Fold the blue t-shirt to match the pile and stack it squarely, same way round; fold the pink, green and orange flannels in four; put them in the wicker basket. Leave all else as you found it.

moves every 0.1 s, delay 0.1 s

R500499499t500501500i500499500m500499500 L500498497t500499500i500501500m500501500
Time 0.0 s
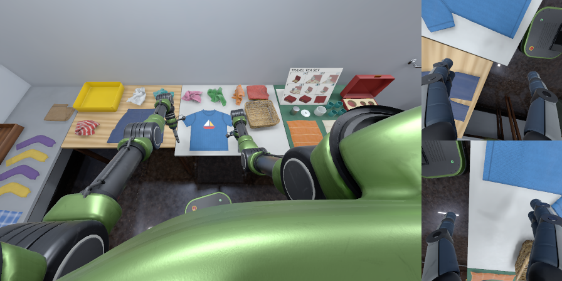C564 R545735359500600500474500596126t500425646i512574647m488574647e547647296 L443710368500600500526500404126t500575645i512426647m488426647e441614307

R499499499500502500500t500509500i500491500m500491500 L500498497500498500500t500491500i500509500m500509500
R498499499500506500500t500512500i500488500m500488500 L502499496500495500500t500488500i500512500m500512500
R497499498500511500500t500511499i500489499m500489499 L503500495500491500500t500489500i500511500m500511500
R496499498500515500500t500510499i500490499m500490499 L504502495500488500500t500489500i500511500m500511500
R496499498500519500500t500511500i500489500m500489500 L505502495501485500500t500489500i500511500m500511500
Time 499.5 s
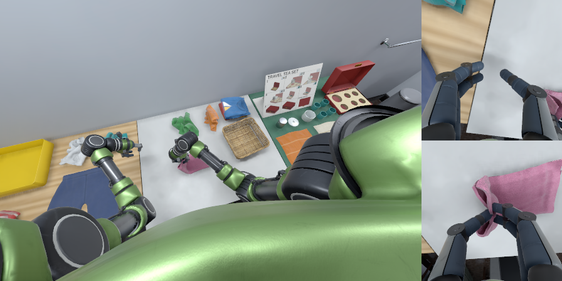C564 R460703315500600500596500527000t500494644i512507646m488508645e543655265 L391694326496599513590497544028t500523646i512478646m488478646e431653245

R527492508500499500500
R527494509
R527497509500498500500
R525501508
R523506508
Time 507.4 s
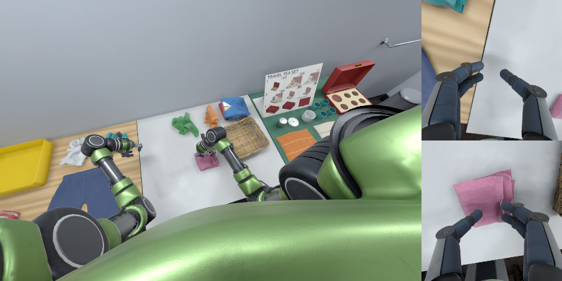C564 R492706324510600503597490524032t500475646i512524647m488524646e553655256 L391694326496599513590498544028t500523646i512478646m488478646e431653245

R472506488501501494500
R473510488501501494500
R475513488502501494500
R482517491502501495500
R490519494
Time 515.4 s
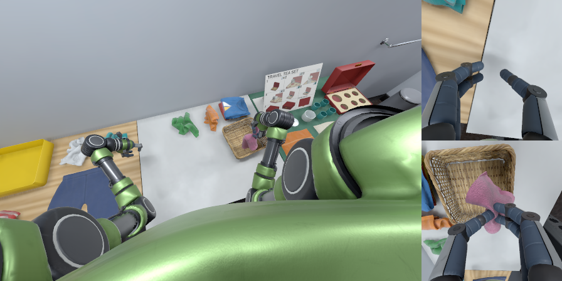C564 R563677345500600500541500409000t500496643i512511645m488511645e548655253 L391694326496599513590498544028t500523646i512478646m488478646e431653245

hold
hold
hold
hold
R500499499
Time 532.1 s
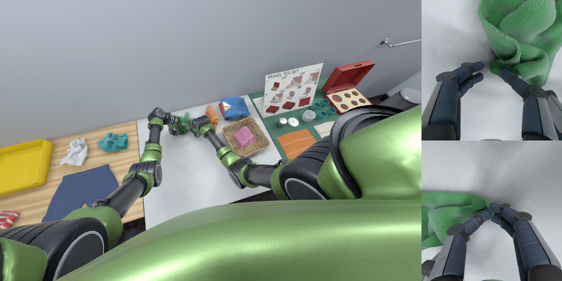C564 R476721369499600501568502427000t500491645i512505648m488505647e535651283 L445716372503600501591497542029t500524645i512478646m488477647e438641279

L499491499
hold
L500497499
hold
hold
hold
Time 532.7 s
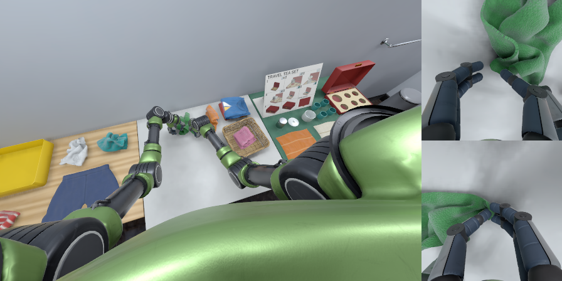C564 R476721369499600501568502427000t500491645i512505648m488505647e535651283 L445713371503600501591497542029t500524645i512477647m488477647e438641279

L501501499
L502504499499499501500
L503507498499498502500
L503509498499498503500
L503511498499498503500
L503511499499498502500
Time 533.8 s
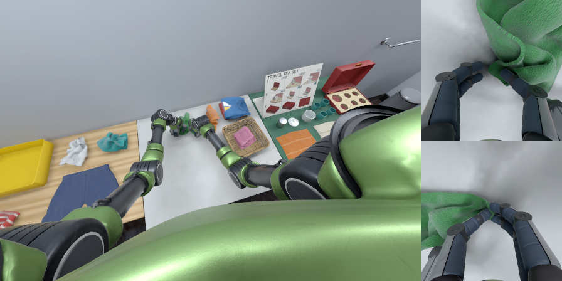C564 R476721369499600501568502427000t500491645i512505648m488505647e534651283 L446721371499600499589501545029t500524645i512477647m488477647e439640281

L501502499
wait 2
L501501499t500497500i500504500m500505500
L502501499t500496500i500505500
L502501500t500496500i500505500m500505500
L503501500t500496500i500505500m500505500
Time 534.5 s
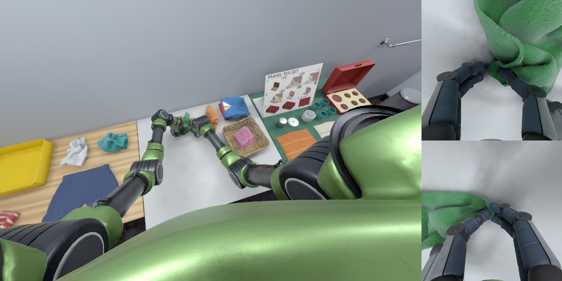C564 R476721369499600501568502427000t500491645i512505648m488505647e534651283 L447721372499600500589501545022t500520645i512481647m488481647e439640281

Lt500496501i500505500m500505500
L503501499t500496501i500505500m500505500
L503501499t500496500i500505500m500506500
Lt500495500i500505500m500506500
L502502499t500495500i500505500m500506500
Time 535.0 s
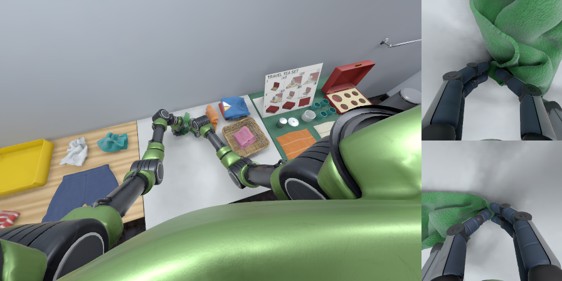C564 R476721369499600501568502427000t500491645i512505648m488505647e534651283 L448721372499600500589501545009t500514645i512488647m488488647e439640282

L502502500t500496500i500505500m500506500
L503501500t500496500i500505500m500506500
Lt500496501i500506500m500506500
L502501499t500496500i500506499m500506499
Lt500495500i500507499
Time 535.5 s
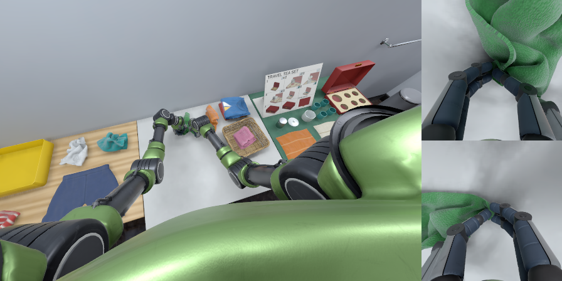C564 R476721369499600501568502427000t500491645i512505648m488505647e534651283 L449721373499600500589501545000t500509646i512493648m488495648e440639283

Lt500493497i500507497m500508497
Lt500483491i500515492m500516492
Lt500474484i500523487m500524487
Lt500473483i500523487m500524486
Lt500475484
hold
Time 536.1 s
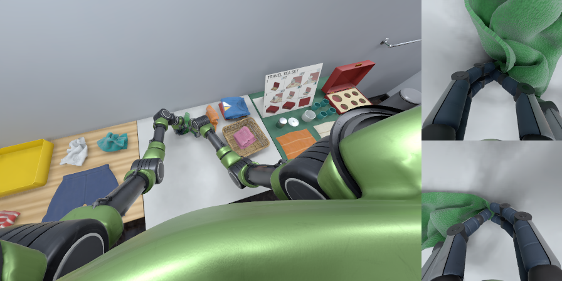C564 R476721369499600501568502427000t500491645i512505648m488505647e534651283 L449721373499600500589501545000t500505644i512497646m488498647e440639283

hold
R501498498 L498500498t500479487i500518490m500519489
R503496496 L497498497t500495495i500502496m500502495
R505493493 L495495496t500515501i500486500m500482500
R507491492 L493493495t500520502i500479501m500477501
R509490490 L493491495t500524502i500477501m500478501
R511491488499499499500 L493490495t500513501i500487501m500488500
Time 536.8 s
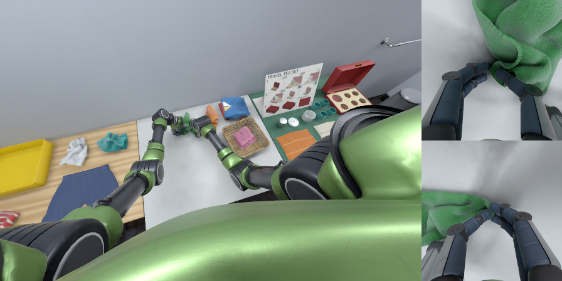C564 R478719366499600501568501427000t500491645i512505648m488505647e537652280 L447720371499600499589501545027t500523645i512479646m488479647e439640280

R512492488499498499500 L494490496t500504500i500495500
R513494487 L495491496m500499500
R513495487500498500500 L495491497
R514496487500497500500 L495491497
R514497486 L495490497
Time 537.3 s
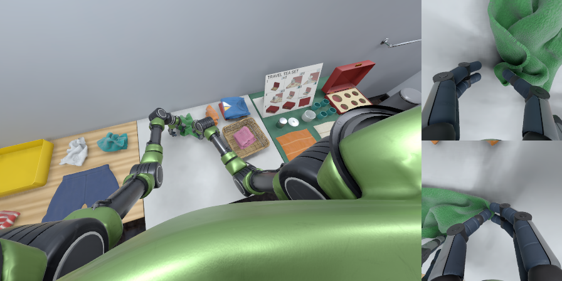C564 R483716361500600500570500429000t500491645i512505648m488505647e541653274 L444716370499600499589501545036t500527645i512474647m488474646e438642278

R514498486500497500500 L496491497500501500500
R514499486500497499500 L496490496500504500500
R514499486500497499500 L497490497500508500500
R513500487499497500500 L497489496500510501500
R513500486499497500500 L497489497500511501500
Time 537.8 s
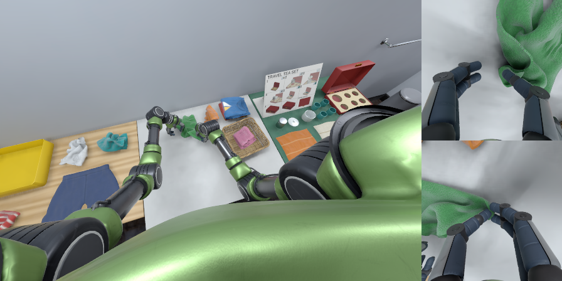C564 R489716356500600500573500432000t500491645i512505648m488504647e545654268 L443712369499600500592501539036t500527645i512474647m488474646e438642278

R512501487500496500500 L497489496500511500500
R512501487 L497489496500510500500
R510502489500497500500 L498491496500509500500
R508501492 L498493497500507500500
R505501495
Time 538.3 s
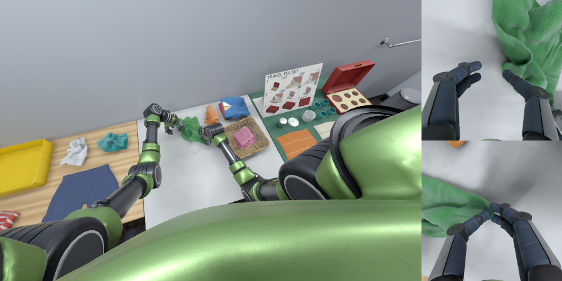C564 R493717351500600500576500435000t500491645i512505648m488504647e548655264 L442708368498600500597502525036t500527645i512474647m488474646e437642278

hold
hold
L500499499
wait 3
L502499498500502500500t500501500i500499500m500499500
L505500498500505500500
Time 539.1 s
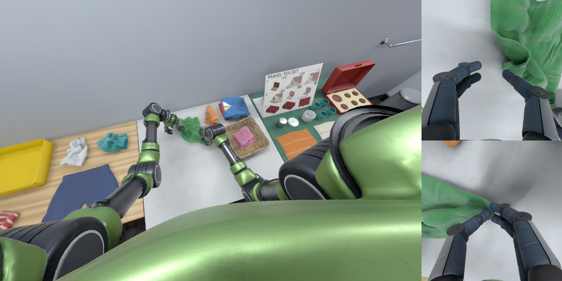C564 R494717351500600500576500435000t500491645i512505648m488504647e548655263 L441708368499600500597501524036t500527645i512474647m488474646e437641279

L508500498500508500500
L510501498500511500500
L511503498500513500500
L511504497500515500500
L511506497500516500500
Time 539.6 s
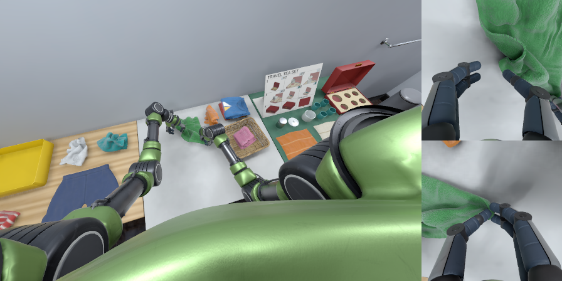C564 R494717351500600500576500435000t500491645i512505648m488504647e548655263 L445709367499600500600501508038t500528645i512473647m488473646e438640281

L511507497500516500500
L510508497500515500500
L509509498500515499500
L508509498500515499500
L508510497500516499500
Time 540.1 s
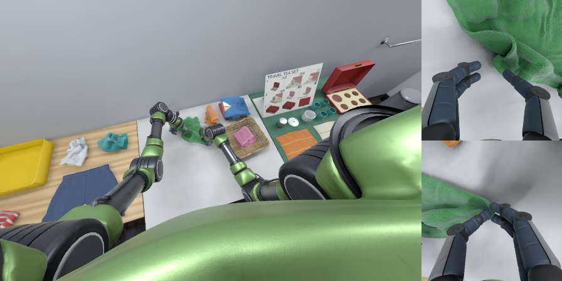C564 R494717351500600500576500435000t500491645i512505648m488504647e548655263 L449713367499600500599501486038t500528645i512473647m488473646e439637285

L508511497500516500500
L507514497500515500500
L505515498500513500500
L504515498500511500500
L502513498500507500500
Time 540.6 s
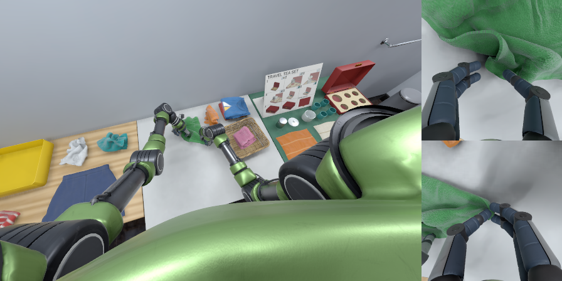C564 R494717350500600500576500435000t500491645i512505648m488504647e548655263 L452719366499600500594501465038t500528645i512473647m488473646e440633291

L501510498
L500506499
hold
hold
R500500499
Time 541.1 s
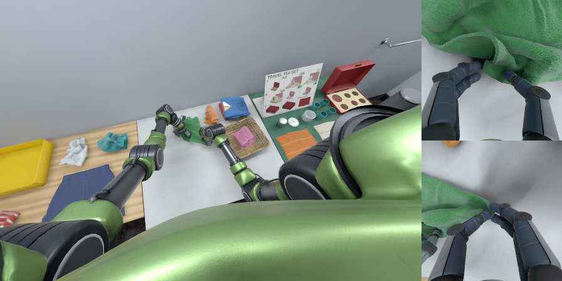C564 R494717351500600500576500435000t500491645i512505648m488504647e548655263 L452721366500600500593500462038t500528645i512473647m488473646e440630294

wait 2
L501500498t500496500i500505500m500505500
L502501498501500501500
L503501497501500502500t500496500i500505500m500505500
Lt500496500i500505500m500505500
L502501497t500496500i500505500m500505500
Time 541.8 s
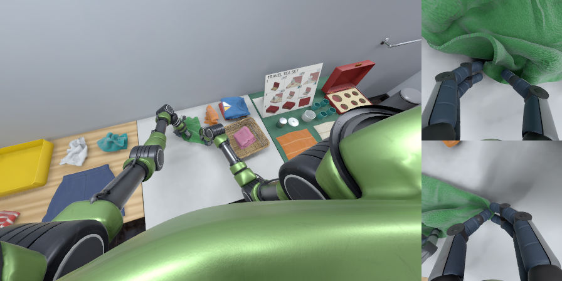C564 R494717351500600500576500435000t500491645i512505648m488504647e548655263 L453721366499600501593501462029t500524645i512478647m488478646e441632292

L502501497501500502500i500505500m500505500
L502501497t500497501i500505500m500505500
L502501497t500497501i500505500m500505500
L502501497t500497501i500505500m500505500
L503501497500499502500t500496500i500505500m500505500
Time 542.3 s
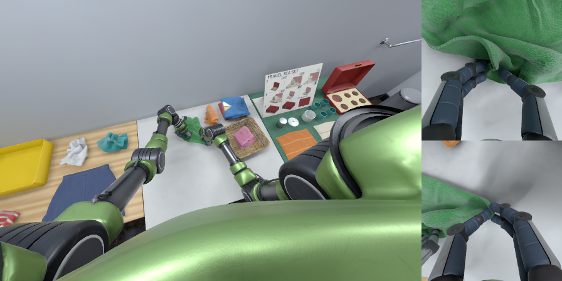C564 R494717351500600500576500435000t500491645i512505648m488504647e548655263 L454721366497600502592503462017t500519645i512485647m488485647e441633291

L503502497t500495500i500505500m500505500
L503502497501500502500t500495500i500505500m500505500
L502502497501500502500t500496500i500506500m500505500
L502502497t500496501i500506500m500505500
Lt500496500i500507499m500506500
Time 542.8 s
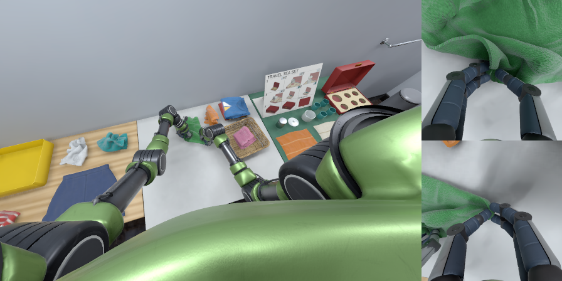C564 R494717351500600500576500435000t500491645i512505648m488504647e548655263 L455721365495600502592505462005t500514645i512491648m488492647e442634289

Lt500501500i500508498m500506499
Li500504498m500507499
L500502498t500489496i500511495m500510496
Lt500478490i500519491m500516491
Lt500471484i500524487m500522487
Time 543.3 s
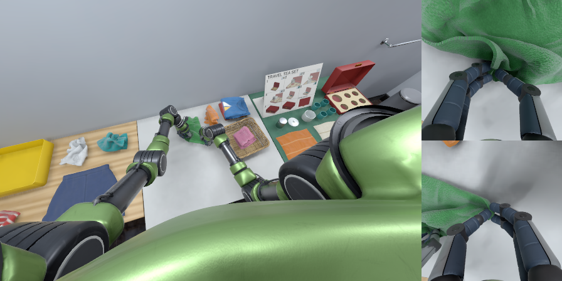C564 R494717351500600500576500435000t500491645i512505648m488504647e548655263 L455721365495600502592506462002t500513645i512493647m488495648e443634289

hold
hold
hold
R500496499501499500500 L498496497501497500500
R499492498501498500500 L496490495501493499500
R499486497501497499500 L494481493502489499500
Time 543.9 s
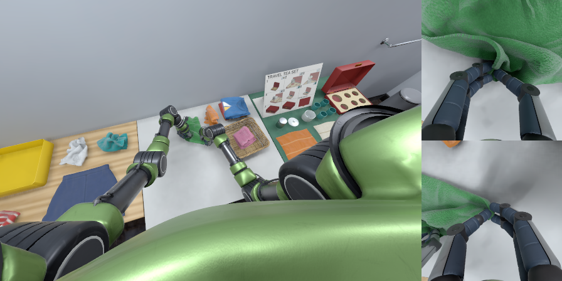C564 R494716350500600500577500436000t500491645i512505648m488504647e548655263 L455720364495600503593506465000t500512645i512494647m488496647e443636287

R498481496502497499500 L492473491503486498500
R498477495502496498500 L491468487503483497500
R498474494503496499500 L490466485504481497500
R498473493503496499500 L490465483504480497500
R498473493503496501500 L490467483503481498500
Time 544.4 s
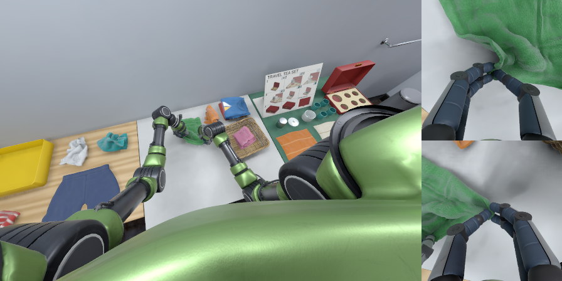C564 R493707349502600504580501440000t500491645i512505648m488504647e549655261 L451708360497600507599503488000t500512645i512495647m488496647e441645272

R498480495 L493477487502486499500
L496488493
hold
hold
hold
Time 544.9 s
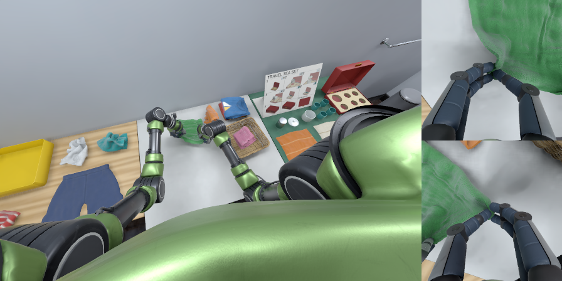C564 R492702348501600505581503442000t500491645i512505648m488504647e549655260 L449702357497600508600503501000t500511644i512495647m488496647e440648266

hold
hold
hold
R499490496502498500500 L497489492502493499500
R498480493503497501500 L493478485503487499500
R497471490504496501500 L490470479504481499500
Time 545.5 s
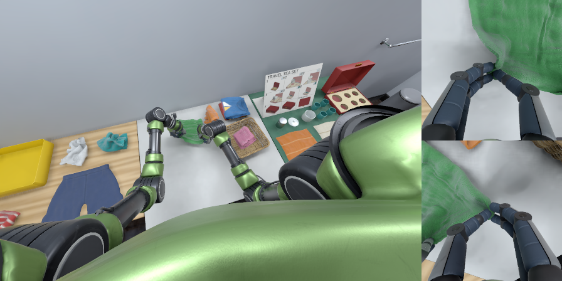C564 R492701347500600506582503443000t500491645i512505648m488504647e550655259 L449701356497600509600502504000t500511644i512495647m488496647e440649263

R497469488504496502500 L489468476504480499500
R496468488504496502500 L489468476504479498500
R496469488503495502500 L490469476504480498500
R497469488503495501500 L492469476504480498500
R497470489503496501500 L493469476503481498500
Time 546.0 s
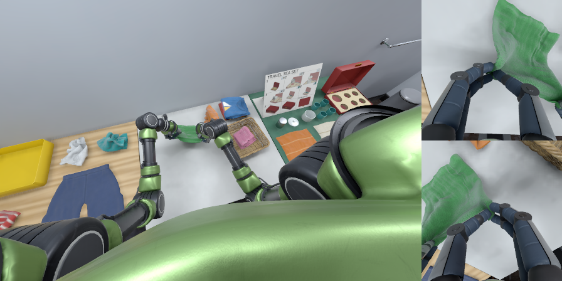C564 R490688344497599512585508448000t500491645i512505648m488504647e552655257 L444688347497599514595499533000t500511644i512495647m488496647e441653249

R497469489503497501500 L494469476503482498500
R497469489503497501500 L494469476503483498500
R497469489503497500500 L495470475503484498500
R498470489503497500500 L496470475503484498500
R498470489502497500500m500478488 L496470474503484498500
